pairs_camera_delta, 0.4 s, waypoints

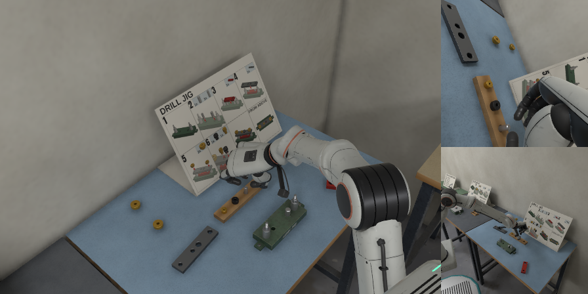R 78 113 1415, 8 45 89, -98 -14 16, 11, tips 24 43 155, 25 91 156, 9 62 105, -14 57 94, -30 55 84. Base. Camera 1082, -4 -74 -67

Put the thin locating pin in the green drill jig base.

position x=+3 y=+17 z=+15 rotation rx=+0.4 ry=-0.1 rz=+0.1 grip=-9 thumb thumb_x=+1 thumb_y=+5 thumb_z=+0 index index_x=+1 index_y=-8 index_z=+0 middle middle_x=+0 middle_y=+0 middle_z=+0 ring ring_x=+0 ring_y=+0 ring_z=+0 little little_x=+0 little_y=+0 little_z=+0 | base forward=+0 left=+0 turn_left=+0.0
